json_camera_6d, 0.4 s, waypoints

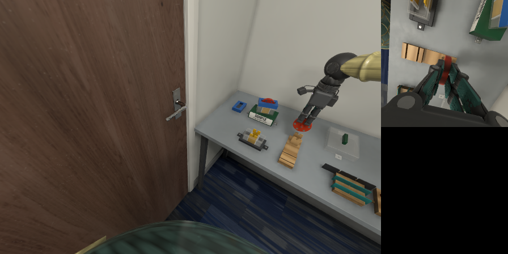R 510 -35 664, 0 73 68, 63 -53 57, 13. Camera 584, 0 -73 -68
{"arm": {"position": [0.510, -0.035, 0.664], "rotation": [-0.776, -0.431, 0.461, 0.631, -0.528, 0.568], "gripper": 0.013}}

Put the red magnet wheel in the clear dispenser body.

{"arm": {"position": [0.361, -0.042, 0.669], "rotation": [-0.776, -0.431, 0.460, 0.630, -0.528, 0.569], "gripper": 0.000}}
